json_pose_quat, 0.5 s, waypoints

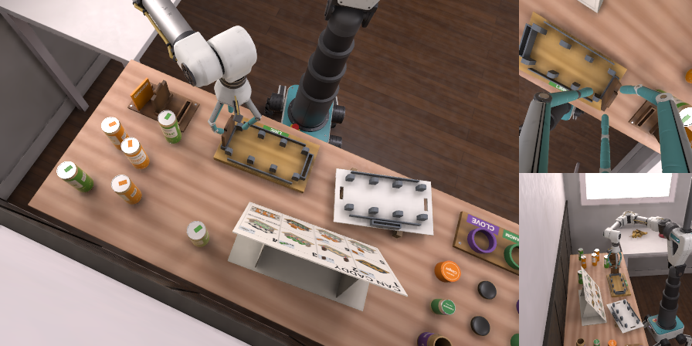R 425 -275 137, 0 0 -100, -18 -98 0, 61, tips 0 -34 199, 33 19 201, -35 19 203. Base. Camera 871 -183 991, -35 1 -94, -18 98 7
{"arm": {"position": [0.425, -0.275, 0.137], "rotation": [0.001, 0.996, -0.089, -0.001], "gripper": 0.061, "thumb": [0.000, -0.034, 0.199], "index": [0.033, 0.019, 0.201], "middle": [-0.035, 0.019, 0.203]}, "base": [0.000, 0.000, 0.000]}

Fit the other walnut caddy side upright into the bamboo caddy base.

{"arm": {"position": [0.366, -0.451, 0.146], "rotation": [0.016, 0.985, -0.110, 0.133], "gripper": 0.055, "thumb": [0.000, -0.033, 0.199], "index": [0.030, 0.018, 0.200], "middle": [-0.029, 0.017, 0.199]}}
